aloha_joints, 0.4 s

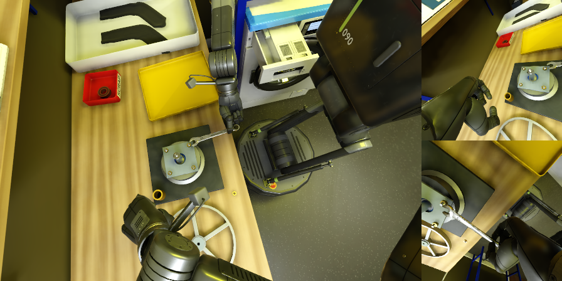R joints 55 41 -86 116 71 -50 165, 330 20 107, 3 96 -29, -8 -29 -95, 0, tips 19 41 104, 19 53 107, 7 45 63, -11 43 56, -22 42 51. L joints 71 45 -68 83 83 -60 -12, 566 200 214, 0 0 -100, -70 71 0, 8, tips 17 -30 106, 18 -63 108, 6 -43 74, -10 -40 66, -21 -39 59. Torso joints 373. Base. Camera 412 222 710, -2 -31 -95, -97 23 -6
[1.239, 0.785, -1.187, 1.456, 1.445, -1.048, -0.205, 0.08, 0.017, -0.030, 0.106, 0.018, -0.063, 0.108, 0.006, -0.043, 0.074, -0.010, -0.040, 0.066, -0.021, -0.039, 0.059, 0.966, 0.713, -1.508, 2.020, 1.232, -0.867, 2.874, 0.00, 0.019, 0.041, 0.104, 0.019, 0.053, 0.107, 0.007, 0.045, 0.063, -0.011, 0.043, 0.056, -0.022, 0.042, 0.051, 0.373, 0.000, 0.000, 0.000]

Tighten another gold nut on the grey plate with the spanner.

[1.239, 0.782, -1.187, 1.451, 1.445, -1.048, -0.207, 0.08, 0.017, -0.031, 0.106, 0.018, -0.063, 0.107, 0.006, -0.043, 0.074, -0.010, -0.040, 0.066, -0.021, -0.039, 0.059, 1.020, 0.642, -1.501, 1.896, 1.470, -0.934, 2.566, 0.00, 0.021, 0.060, 0.096, 0.026, 0.029, 0.080, 0.007, 0.045, 0.064, -0.011, 0.043, 0.056, -0.022, 0.042, 0.052, 0.373, 0.000, 0.000, 0.000]
